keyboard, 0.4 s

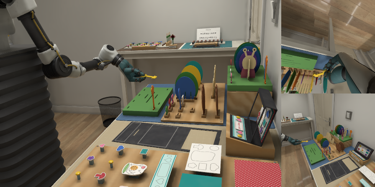R -18 324 1251, 85 5 -52, 12 95 28, 0, tips 15 40 123, 24 51 125, 5 53 125, -10 42 56, -22 42 51. Base. Camera 383, -3 31 95, 100 9 0

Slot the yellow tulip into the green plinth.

> d9 r12 s22 i12 e10 l4 index 0 -1 0 ring 0 1 -1
